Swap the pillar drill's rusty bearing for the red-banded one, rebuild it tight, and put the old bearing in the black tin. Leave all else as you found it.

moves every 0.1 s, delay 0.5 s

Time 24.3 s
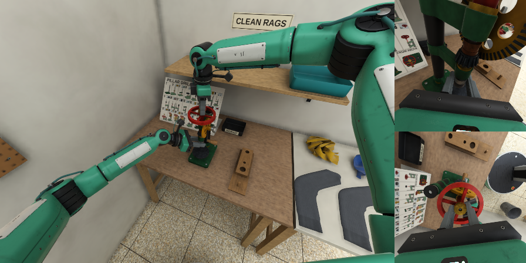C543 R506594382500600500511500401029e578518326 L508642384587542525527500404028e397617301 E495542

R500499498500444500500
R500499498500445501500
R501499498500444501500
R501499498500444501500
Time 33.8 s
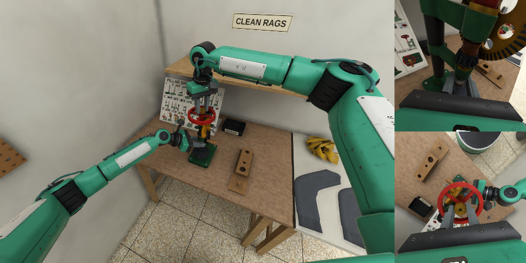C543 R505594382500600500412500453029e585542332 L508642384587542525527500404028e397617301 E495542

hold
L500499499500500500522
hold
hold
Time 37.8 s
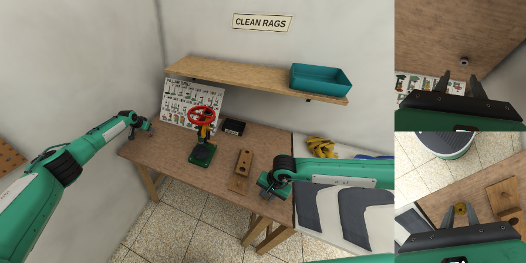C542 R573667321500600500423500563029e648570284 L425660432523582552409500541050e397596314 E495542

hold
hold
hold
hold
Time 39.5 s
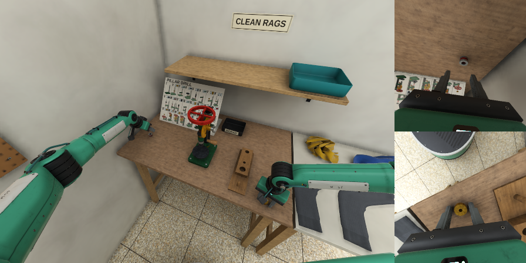C542 R574674321500600500424500564042e647573285 L425660432523582552409500541050e397596313 E495542

R489463508500509500500 L497518500
R483458513500513500500 L498516500
R478457516500516500500 L499512499
R477456518500518500500e488487521 L500507498
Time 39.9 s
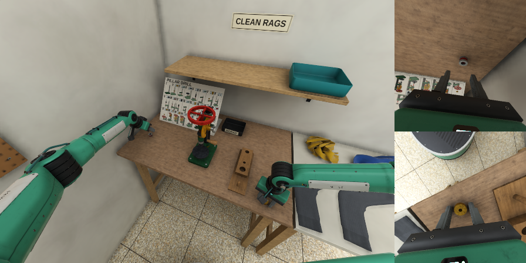C542 R574673321500600500424500564042e647572285 L425661432523582552409500541050e397596314 E495542

R477455518500520500500e487484522 L499502498500500500460
R478455517500523500500 L499498498500500500460
R479455516500526500504 L500498498500500500463
R479454516500529500500
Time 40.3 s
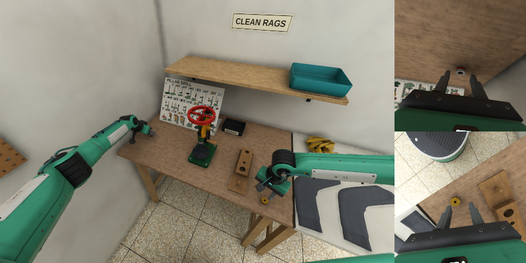C542 R570658325500600500432500573042e647568286 L424669433523582552409500541050e403599315 E495542

R479454516500530500506
R479454516500533500500e482480520
R479455516500534500503
R478455517500535500500
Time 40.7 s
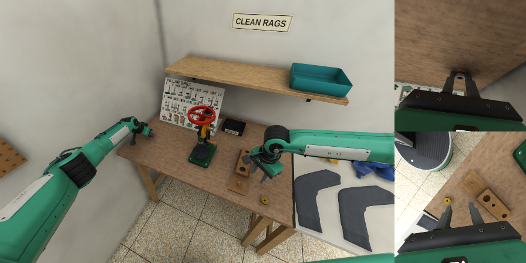C542 R560639333500600500457500590042e642562294 L424671433524582552409500541023e405600315 E495542

R477457519500535500500
R474460521501533500500
R471463523501532500500
R468469525500530500500
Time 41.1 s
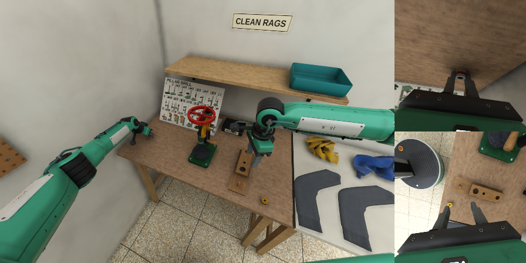C542 R551618341500600499503500600052e636555302 L424671433524582552409500541023e405600315 E495542

R466474528500528500500e461483524
R463480530500525500500e458484523
R462485532501522500500
R461491532501519500500
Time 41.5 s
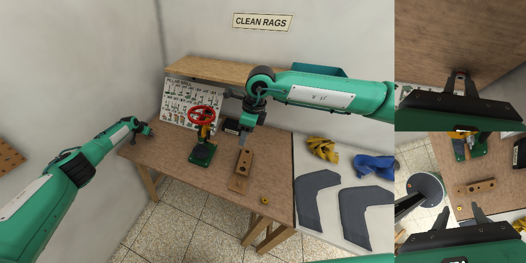C542 R541599350500600500552500585055e626546311 L424670433524582552409500541023e405600315 E495542

R462495532501516500500
R465500529501514500500
R471504525501511501500
R483509515501506501500
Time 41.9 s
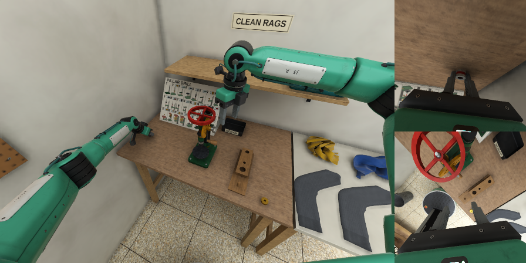C542 R527589363500600499583500556055e610539321 L424671433524582552409500541023e405600315 E495542

R494515506500503500500
R499518501
R501520499
R501519499
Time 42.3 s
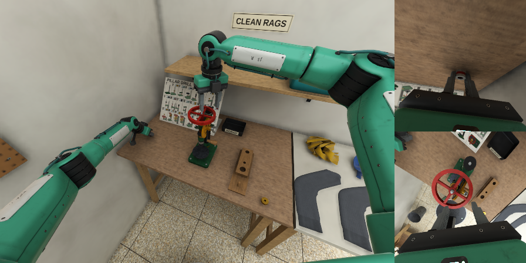C543 R510586377501600499595500532055e591536329 L424671433524582552409500541023e405600314 E495542

R501516499
R500508499
R501502498501500500460
R501499498501500500460
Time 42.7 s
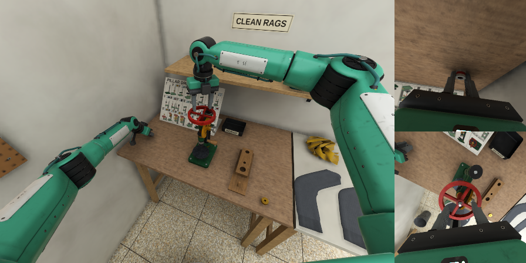C543 R505592382500600499597500526055e584539331 L424671433524582552409500541023e405600314 E495542

R501499499500500500460
R500499499500499500490
R500499499500499500490
R500499499500500500490
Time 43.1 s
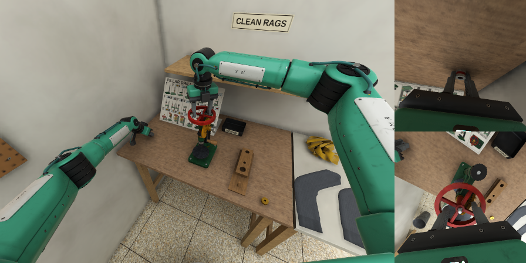C543 R505599382500600499596500526055e585543332 L424671433524582552409500541023e405600314 E495542

hold
hold
hold
hold
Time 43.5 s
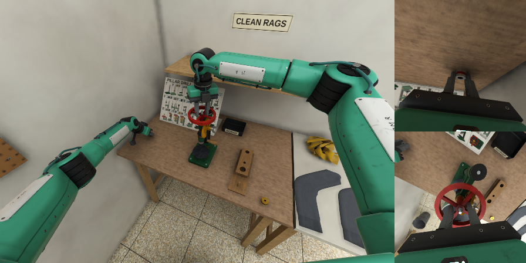C543 R505599382500600500596500527032e585543332 L424671433524582552409500541023e405600314 E495542

hold
L501497497
L501497496
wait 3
R501490498 L501489498
R501480498 L502481497
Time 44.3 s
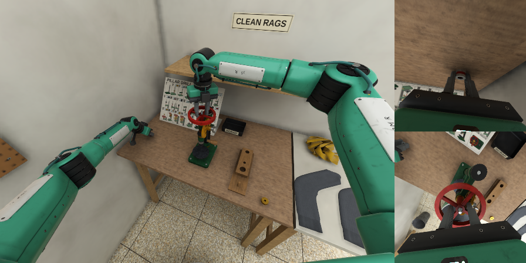C543 R505599382500600500596500527032e585543332 L424671433524582552409500541023e405600314 E495542

R501469498 L505477493500501500500e487491498
R500464498 L512478487501504500500e483492496
R500460498 L523475478501508499500
R501462498 L532473470500512499500
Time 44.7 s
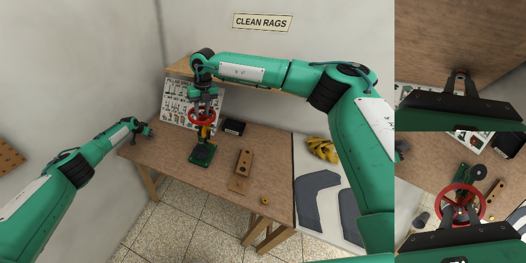C543 R505599382500600500596500527032e585543332 L424671433524582552409500541023e404600314 E495542

R504470497500501500500 L535474466500515500500
R510478495500502500500 L537477465500518500500
R524485489500505501500 L538484465499519499500e491498495
R538490484500508501500e535495488 L538490464499519499500e494500496
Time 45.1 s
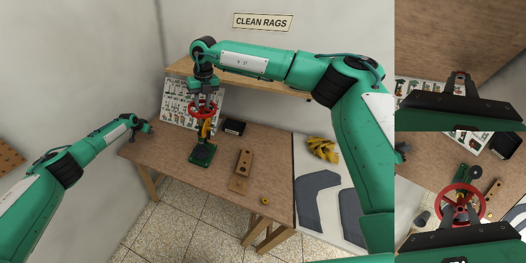C543 R505588381500600500596500527032e585538331 L427663430525582552410500544023e396597312 E495542

R546499481500511500500 L539497462500519500500e497505496
R547509480500514500500 L540505460500518500500e500509496
R542521482500516500500 L538515460500516500500e503512496
R535530485500517500500 L535522462500513499500e505515496
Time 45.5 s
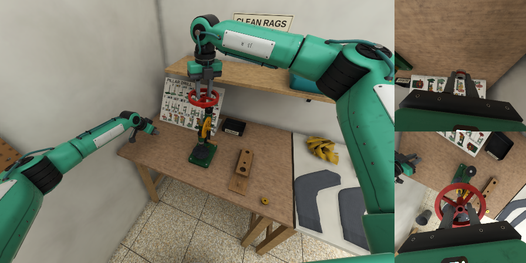C543 R507576381500600500597500525032e585532329 L441653416535582546421499562023e385595307 E495542

R526534488500518499500 L531525468500510499500
R521535490499519499500 L525527473500508500500
R517535492500518500500 L515523483
R516534492500518500500 L507517491500502500500
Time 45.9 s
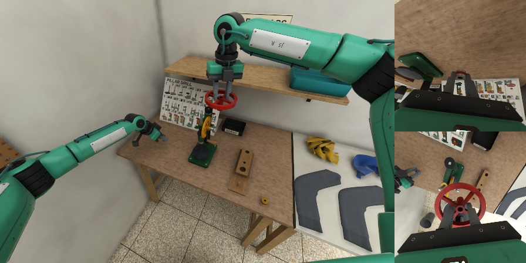C542 R525576373500600500600500509032e603532323 L457652400546582534441500581023e382596304 E495542

R515534492500518500500 L502513497
R514536493500518500500 L500512498
R515539493500518500500e510516495 L499507499
R516540492500518500500e509516495
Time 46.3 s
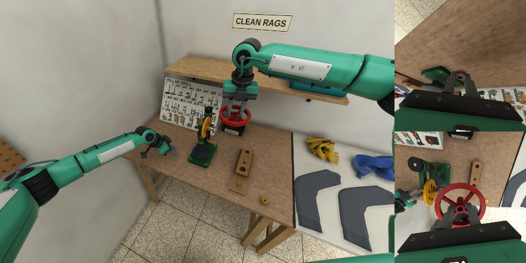C542 R536589368500600500599500485032e616538317 L469662388551582526454500589023e383602302 E495542

R518543491500517500500e510518494
R519545491500515500500e511521493
R519545491500513500500e510520493
R518542491500511500500e509518493
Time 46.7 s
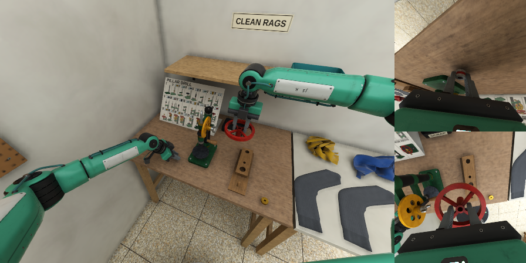C542 R544608365500600500590500455032e622546314 L472670384551582525457500590023e385606301 E495542

R514531493500508500500e506514495
R509520495500505500500e503509498
R504507497
R500500498
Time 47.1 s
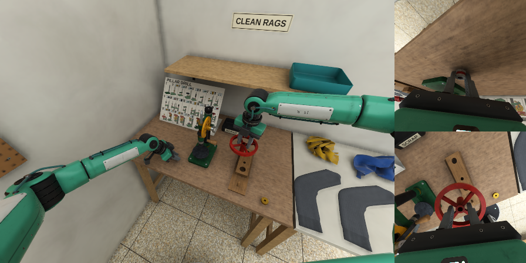C542 R552628362500600500575500434032e628554310 L472671384551582525457500590023e385606301 E495542

hold
hold
hold
hold
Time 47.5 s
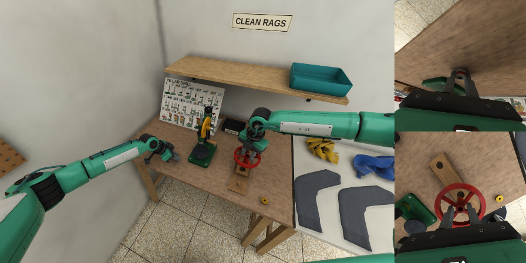C543 R558644359499600500566500425032e631560307 L472671384551582525457500590023e385606301 E495542

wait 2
L499499499
R499497499 L499499500
L499499500
hold
L499499499
hold
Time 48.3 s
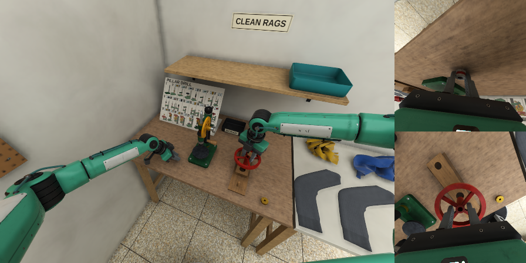C542 R558644359499600500566500425032e631560307 L472671384551582525457500590023e385606301 E495542

R499498499
R498505499
R498513498
R499518498
R499518498
R499516499
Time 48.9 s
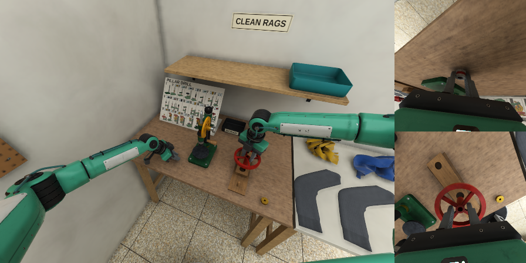C542 R558644359499600500566500425032e631560307 L472671385551582525457500590023e385606301 E495542

R499513499
R499506499
hold
hold
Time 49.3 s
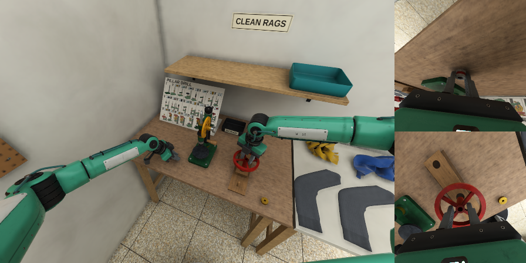C542 R558650359500600500566500425032e630563308 L472671385551582525457500590023e386606301 E495542

R500502498
R499507499
R499509499
R500508499
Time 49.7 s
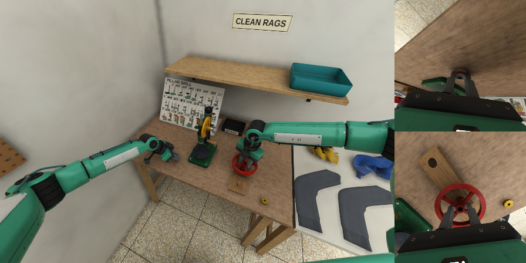C543 R558657359499600500566500425032e629566309 L472671385551582525457500590023e385606301 E495542

R500504499
hold
hold
hold
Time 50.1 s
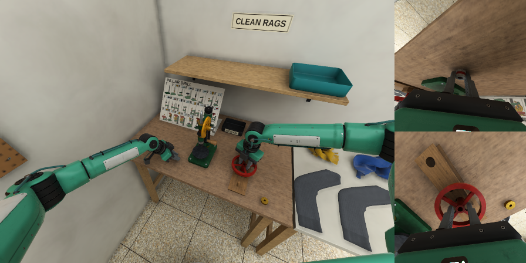C542 R557660359499600500566500425032e628567309 L472671385551582525457500590023e385606301 E495542

L500500499
L500501499
L499501499
hold
hold
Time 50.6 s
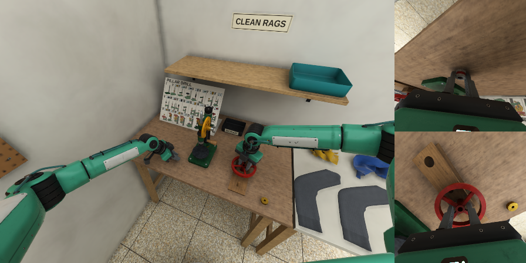C542 R558661359499600500566500425032e628568310 L472671385551582525457500590023e386606302 E495542

L500501499
L500502499
L500503499
hold
hold
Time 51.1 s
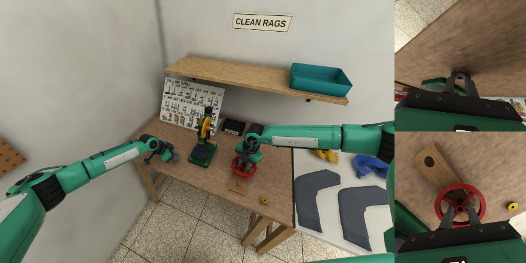C542 R558661359499600500566500425032e628568310 L472672385552582525457500590023e386607302 E495542

R499501499500500499522 L500503499500500500522
hold
R500501499
R500500500
R500495500 L499498501
R499485500e501492500 L499490501
R498472500500502500500e501487500 L501475501503504499500
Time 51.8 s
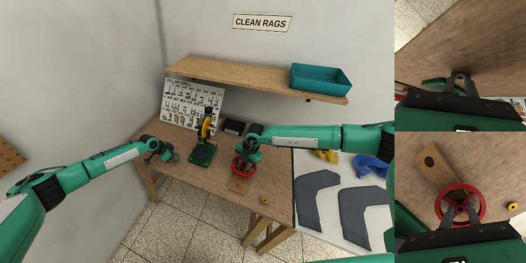C542 R558662360500600500566500425036e628568311 L472672385552582525457500590026e386607302 E495542

R496460501500506500500e501483500 L504461501509513497500
R493453505500509500500e499481502 L509454502517522494500
R487451511500513500500e493482507 L514454503525530491500
R483452515500516500500e487482511 L516458505530533489495
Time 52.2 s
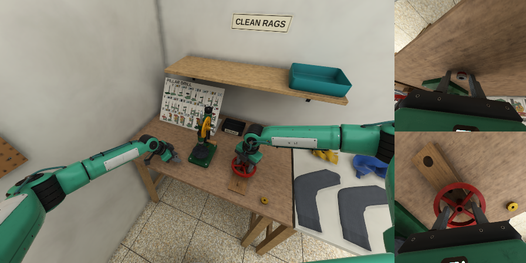C542 R558661359500600500566500425054e628568310 L472672385552582525457500590045e386607301 E495542

R482455517500517500500 L515462506533533488500
R482460516499518500497 L515466504534532487494
R483464516500519500497 L516466503536530485500
R483468515500519500500 L517467503538527484500
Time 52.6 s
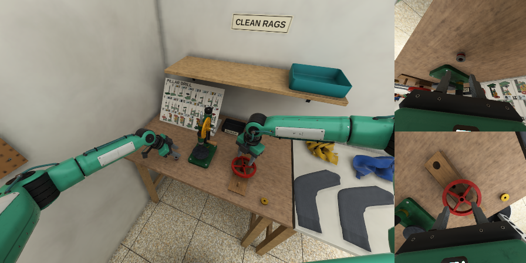C542 R556646361500600500560500420054e629561310 L474658386560576525474489596045e382604301 E495542

R483470515500519500500 L517465504539524482500
R483472516500519500500 L519461505538521481500
R482473517500519500500 L521458505537518480500e544503518
R481473518500519500500 L520461505530513483500
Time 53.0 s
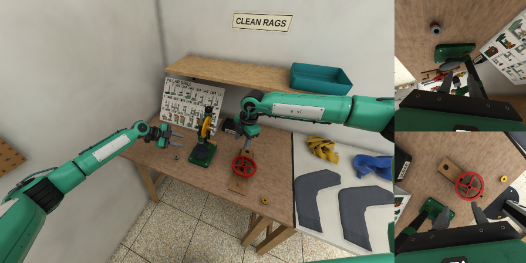C542 R549626368500600500537500407051e623553314 L482640388583552519514446583036e386610299 E495542

R479473520501518500500 L514470504519507489500
R476474523501518500500 L508482501510503494500
R471473527500518500500
R466477531500517500500 L500498499501500499500
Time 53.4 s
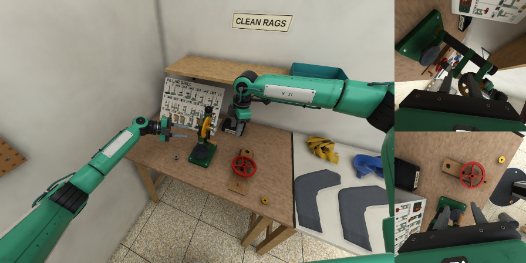C542 R542613376500600500509500400051e616548319 L489625390598519505517407533036e400619301 E495542

R463486533500515500500
R467496528501512500500
R476504519501508500500
R486505510501504500500
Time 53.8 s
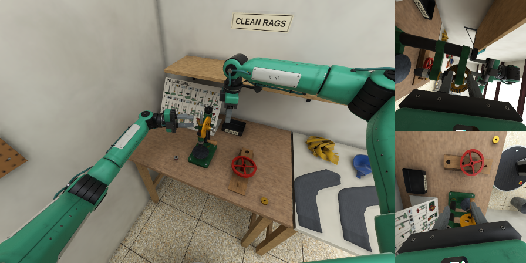C542 R532602385500600500480500402051e604543325 L496613392600501494501400501036e411618306 E495542

R495502503
hold
hold
hold
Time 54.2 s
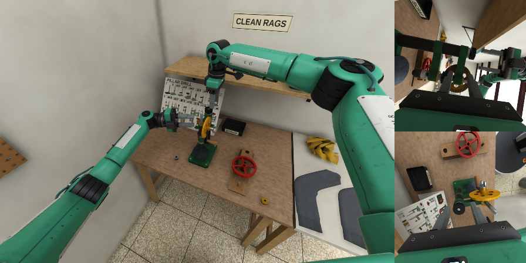C543 R518596399500600499458499409051e584541332 L496613392600500494500400500036e413618306 E495542

hold
hold
hold
hold
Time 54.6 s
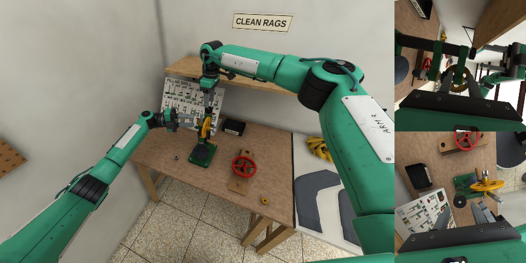C543 R514597402500600500455500411051e578542333 L496612392600500494500400500036e412618306 E495542

hold
R502499499
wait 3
R500505498
R501512498
R502516499
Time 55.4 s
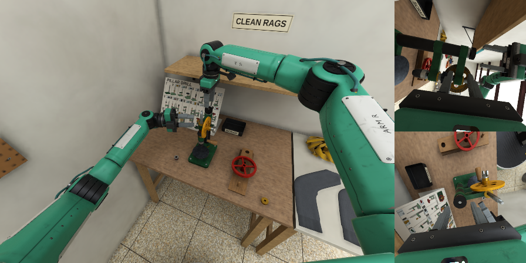C543 R515598402500600500455500411051e579542333 L496613392600500494500400500036e412618306 E495542

R501516499
R500514499
R500512498
R500507498
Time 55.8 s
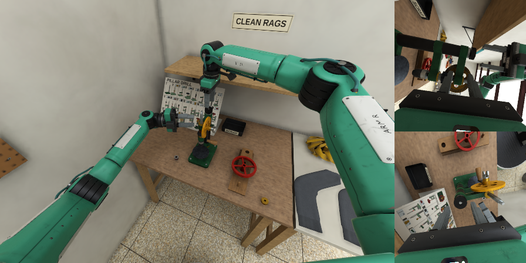C543 R515598403500600500455500411051e579542333 L496613392600500494500400500036e412618306 E495542

hold
hold
R500498499500500500460
R500498499500500500460
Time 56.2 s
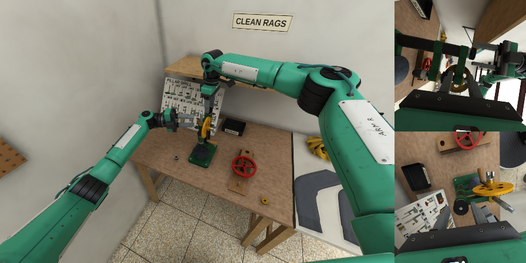C543 R515606402500600500455500411051e579546334 L496613392600500494500400500036e412618306 E495542

R500499499500500500461
hold
R500499499500488500500
R500499499500466500500
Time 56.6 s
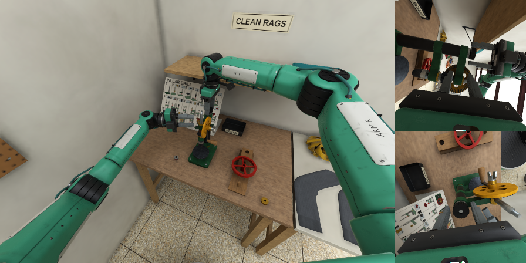C543 R515608402500600500455500411051e580547334 L496613392600500494500400500036e412618306 E495542

R500499499500450500500
R500499499500445501500e497501500
R500499498500445501500
R500499497501445500500
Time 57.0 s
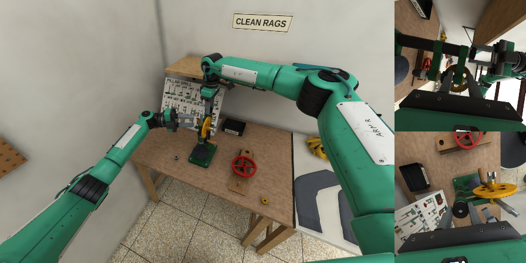C542 R515608402500600500455500411037e580547334 L496613392600500494500400500036e412618306 E495542

R500499497501445500500
R500499496500445500500
R501499495500444500500
R501499495500444500500 L500498498
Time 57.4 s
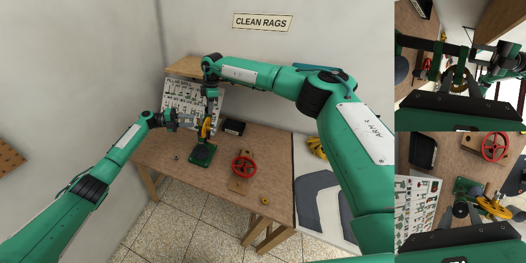C543 R515608403500600500518500402037e579547334 L496613392600500494500400500036e412618306 E495542

R502499495500445500500
R503499495500445500500
R504499494499444500500
R504499495499445499500
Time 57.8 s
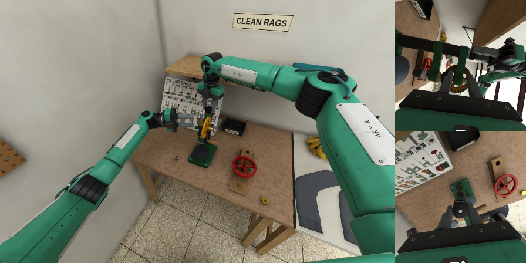C543 R515608403500600500585500447037e579548333 L496613392600500494500400500036e412618305 E495542

R505499495499445499500
R506499495499445499500
R506499496500445499500
R507499496500445499500
